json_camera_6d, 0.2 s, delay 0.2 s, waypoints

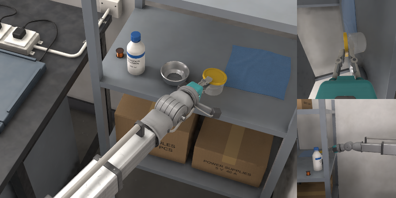R 176 -48 1343, 60 -41 69, -17 78 61, 9. Camera 1045, 1 -65 -76
{"arm": {"position": [0.176, -0.048, 1.343], "rotation": [0.782, 0.483, -0.394, -0.174, 0.776, 0.606], "gripper": 0.009}}

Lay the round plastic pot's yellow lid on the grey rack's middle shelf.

{"arm": {"position": [0.176, -0.065, 1.324], "rotation": [0.783, 0.483, -0.393, -0.094, 0.716, 0.692], "gripper": 0.006}}
